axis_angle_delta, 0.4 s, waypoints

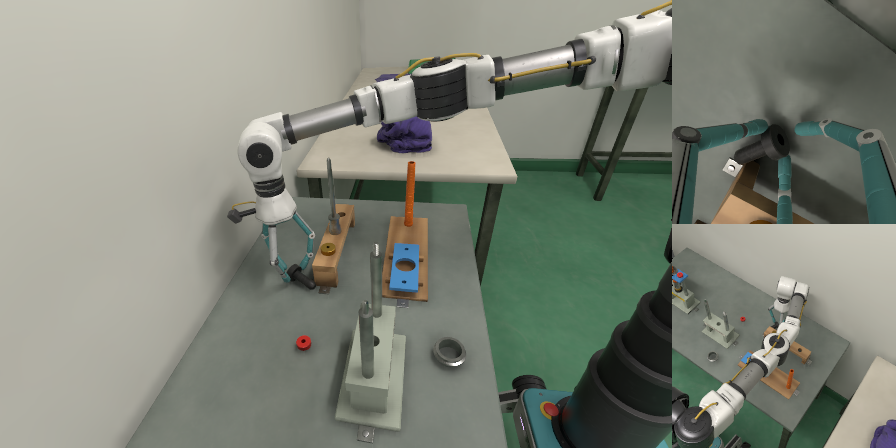R 727 -89 25, -5 3 -100, -1 -100 -3, 37, tips 0 -28 200, 18 10 199, -23 14 200. Base. Camera 489 481 560, 17 -80 -57, -98 -16 -7

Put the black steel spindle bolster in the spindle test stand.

position: 0.0 0.0 3.7; gripper: 2.2; thumb: 0.0 0.4 -0.1; index: -0.1 0.0 0.0; middle: 0.6 -0.5 -0.1
